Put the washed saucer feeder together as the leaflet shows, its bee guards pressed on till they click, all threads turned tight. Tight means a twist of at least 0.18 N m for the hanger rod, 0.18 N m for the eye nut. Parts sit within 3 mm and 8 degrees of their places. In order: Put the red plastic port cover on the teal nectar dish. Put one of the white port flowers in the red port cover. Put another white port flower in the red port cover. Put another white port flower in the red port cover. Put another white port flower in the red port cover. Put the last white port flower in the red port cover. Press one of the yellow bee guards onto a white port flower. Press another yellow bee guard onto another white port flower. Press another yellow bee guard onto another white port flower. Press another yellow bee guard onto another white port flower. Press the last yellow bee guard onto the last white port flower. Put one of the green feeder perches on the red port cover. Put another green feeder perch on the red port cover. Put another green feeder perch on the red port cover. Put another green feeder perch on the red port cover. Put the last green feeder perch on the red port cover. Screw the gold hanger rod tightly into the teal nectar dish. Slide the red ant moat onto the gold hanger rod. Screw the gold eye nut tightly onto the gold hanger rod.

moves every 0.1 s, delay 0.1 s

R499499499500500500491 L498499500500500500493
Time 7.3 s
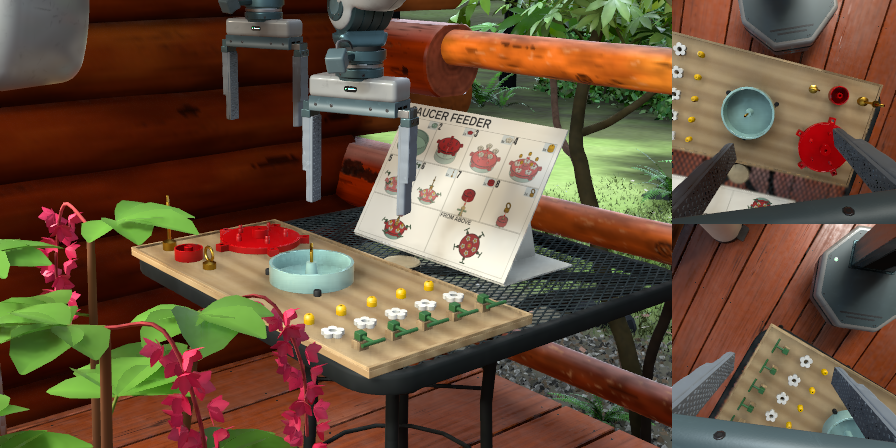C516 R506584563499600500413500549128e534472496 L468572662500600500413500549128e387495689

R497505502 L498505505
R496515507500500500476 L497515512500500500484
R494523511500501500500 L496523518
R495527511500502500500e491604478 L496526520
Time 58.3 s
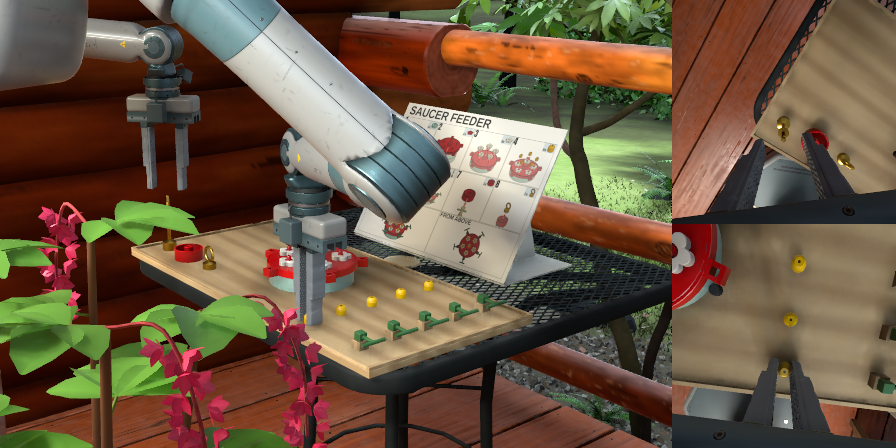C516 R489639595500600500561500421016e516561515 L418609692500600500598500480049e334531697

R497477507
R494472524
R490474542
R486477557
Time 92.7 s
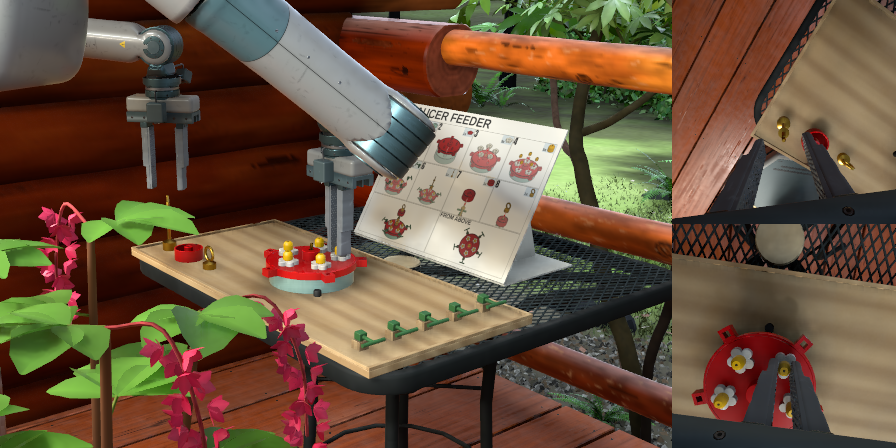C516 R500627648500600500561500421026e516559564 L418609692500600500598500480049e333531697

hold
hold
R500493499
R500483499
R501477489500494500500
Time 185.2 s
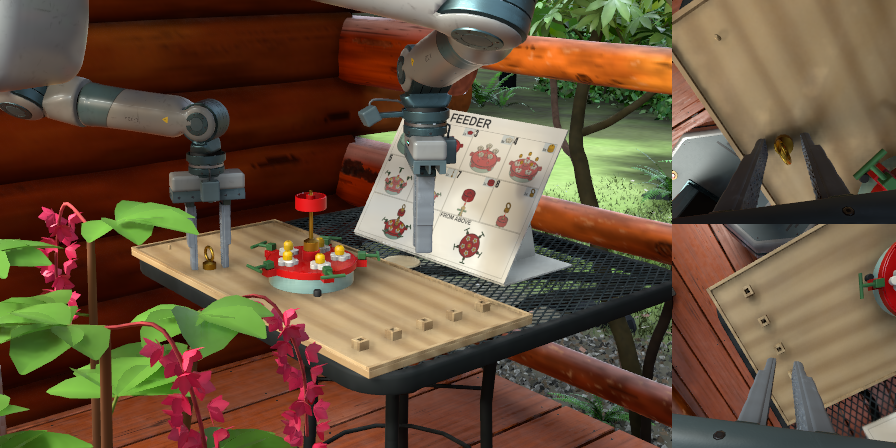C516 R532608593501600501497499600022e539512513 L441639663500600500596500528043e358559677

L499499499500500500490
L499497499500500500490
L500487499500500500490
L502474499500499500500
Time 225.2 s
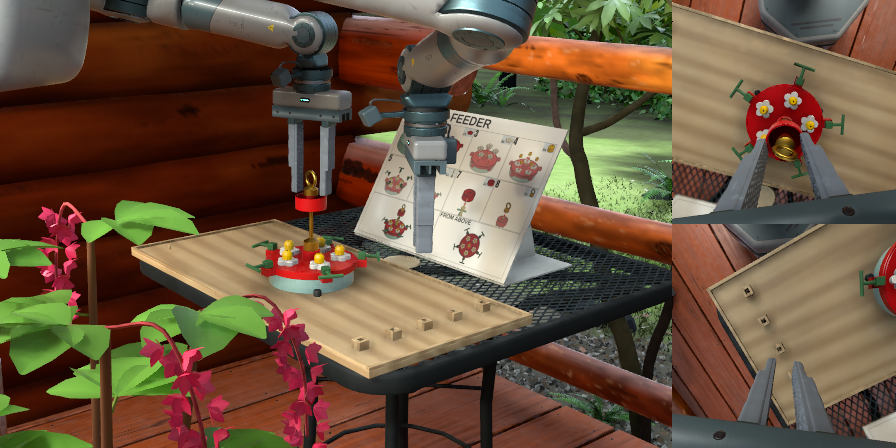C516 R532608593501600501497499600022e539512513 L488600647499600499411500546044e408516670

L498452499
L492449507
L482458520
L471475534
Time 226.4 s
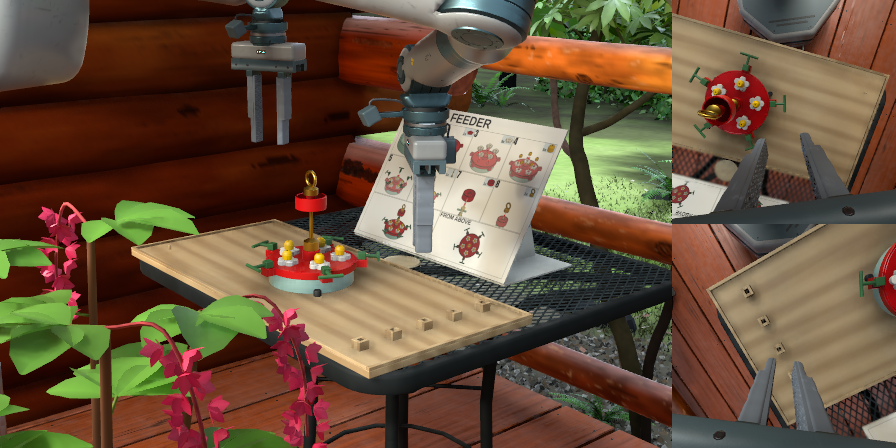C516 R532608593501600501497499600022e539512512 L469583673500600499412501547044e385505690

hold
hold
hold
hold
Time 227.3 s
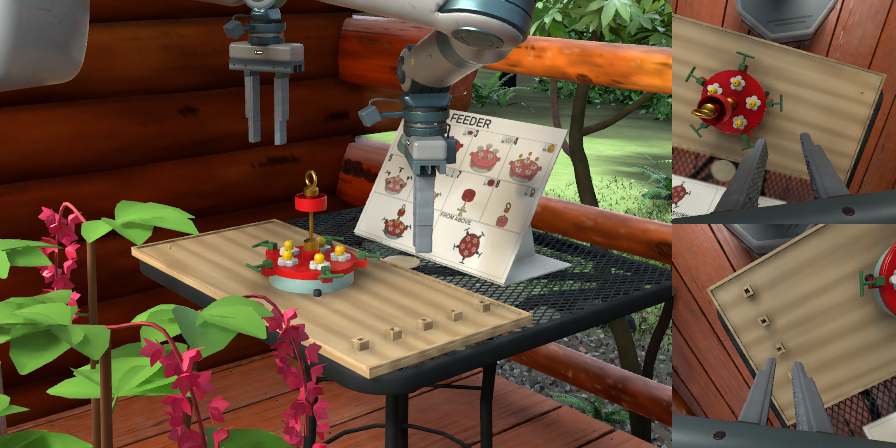C516 R532608593501600501497499600022e539512513 L468583673500600499412500547044e385505690

done
